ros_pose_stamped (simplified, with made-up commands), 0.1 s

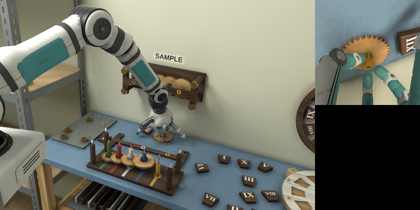R 679 -373 38, 39 -11 -92, 91 -9 40, 25, tips 0 -21 147, 110 -35 132, 12 17 147, -12 17 147, -112 -37 129. Base. Camera -422 -462 688, 90 10 -43, 14 -99 6
pose: {position: {x: 0.6795, y: -0.3731, z: 0.0379}, orientation: {x: 0.729, y: 0.653, z: 0.111, w: 0.172}}
gripper: {position: 0.0251}
thumb: {thumb_x: 0.0000, thumb_y: -0.0206, thumb_z: 0.1466}
index: {index_x: 0.1100, index_y: -0.0354, index_z: 0.1319}
middle: {middle_x: 0.0122, middle_y: 0.0165, middle_z: 0.1468}
ring: {ring_x: -0.0119, ring_y: 0.0168, ring_z: 0.1467}
little: {little_x: -0.1125, little_y: -0.0366, little_z: 0.1294}
base: {forward: 0.0000, left: 0.0000, turn_left: 0.000}

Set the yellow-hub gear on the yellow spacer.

pose: {position: {x: 0.6828, y: -0.3742, z: 0.0300}, orientation: {x: 0.729, y: 0.653, z: 0.112, w: 0.172}}
gripper: {position: 0.0197}
thumb: {thumb_x: 0.0000, thumb_y: -0.0171, thumb_z: 0.1466}
index: {index_x: 0.1129, index_y: -0.0364, index_z: 0.1290}
middle: {middle_x: 0.0102, middle_y: 0.0135, middle_z: 0.1468}
ring: {ring_x: -0.0099, ring_y: 0.0138, ring_z: 0.1467}
little: {little_x: -0.1126, little_y: -0.0364, little_z: 0.1292}
base: {forward: 0.0000, left: 0.0002, turn_left: 0.000}
